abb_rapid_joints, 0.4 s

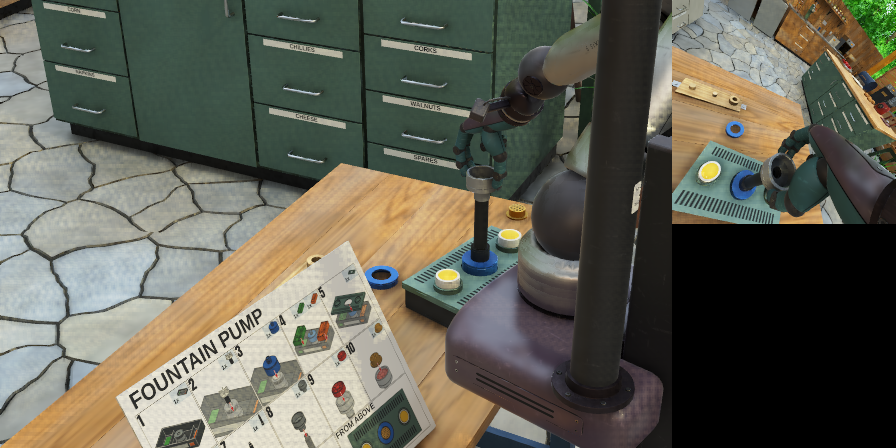R joints 108 39 73 126 115 -16 -160, 383 -245 231, 0 -2 -100, 98 -20 1, 50, tips 14 12 124, 24 76 125, 6 77 125, -9 34 68, -19 34 62. Torso joints 742. Base. Camera -495 982 1017, 61 -61 -50, -73 -68 -4
MoveAbsJ [108.4,38.8,72.8,125.9,114.9,-16.1,-160.0], vmax, fine, tool0;
g_MoveTo 49.8;
Set_thumb [14.1,11.9,124.0];
Set_index [23.5,76.2,125.4];
Set_middle [6.3,77.2,125.1];
Set_ring [-9.2,33.5,67.9];
Set_little [-19.3,33.9,61.6];
Set_torso [742.1];
Set_base [0.0,0.0,0.0];

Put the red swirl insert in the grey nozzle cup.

MoveAbsJ [108.8,39.0,73.4,125.9,115.3,-16.7,-160.5], vmax, fine, tool0;
g_MoveTo 66.0;
Set_thumb [15.2,5.6,123.8];
Set_index [23.3,86.9,125.6];
Set_middle [6.3,86.8,125.1];
Set_ring [-9.2,37.7,65.9];
Set_little [-21.0,38.2,59.2];
